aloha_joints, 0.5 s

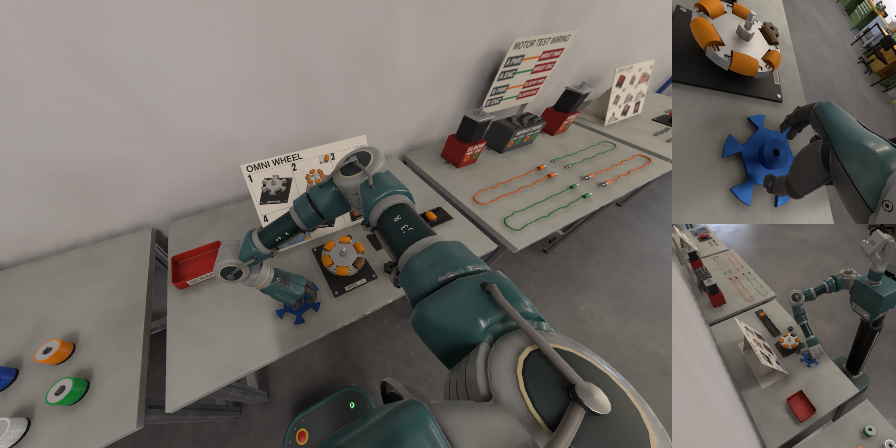R joints 84 13 -117 94 -84 96 22, 404 -44 38, 0 1 -100, -52 -86 -1, 61, tips 16 10 124, 23 89 125, 7 83 126, -10 40 64, -22 40 59. Torso joints 730. Base. Head -26 49. Camera 124 -35 648, 59 -28 -76, -43 -90 0
[1.466, 0.229, -2.043, 1.633, -1.464, 1.676, 0.387, 0.64, 0.016, 0.010, 0.124, 0.023, 0.089, 0.125, 0.007, 0.083, 0.126, -0.010, 0.040, 0.064, -0.022, 0.040, 0.059, 0.730, 0.000, 0.000, 0.000, -0.447, 0.860]

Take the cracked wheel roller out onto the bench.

[1.641, 0.561, -1.925, 1.953, -1.413, 1.630, 0.523, 0.47, 0.015, 0.019, 0.124, 0.024, 0.077, 0.125, 0.007, 0.075, 0.125, -0.010, 0.041, 0.066, -0.021, 0.039, 0.060, 0.730, 0.000, 0.000, 0.000, -0.446, 0.860]
